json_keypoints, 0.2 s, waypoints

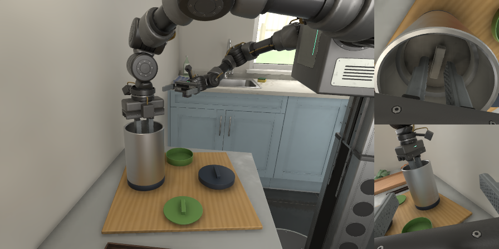R 598 -59 236, 29 96 0, 96 -29 1, 110. L 602 280 158, 0 1 -100, -73 -68 -1, 22. Camera 348 854 432, 20 -92 -34, -97 -22 3
{"right": {"points": [563.9, -174.2, 236.3, 535.9, -40.7, 235.9, 660.5, -77.8, 237.0]}, "left": {"points": [602.0, 279.4, 278.1, 587.0, 266.0, 157.9, 617.6, 294.4, 158.2]}}

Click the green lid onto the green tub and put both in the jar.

{"right": {"points": [563.5, -174.3, 236.6, 535.5, -40.7, 236.2, 660.1, -77.9, 237.4]}, "left": {"points": [601.8, 280.3, 325.9, 586.5, 267.1, 205.7, 617.6, 295.0, 206.0]}}
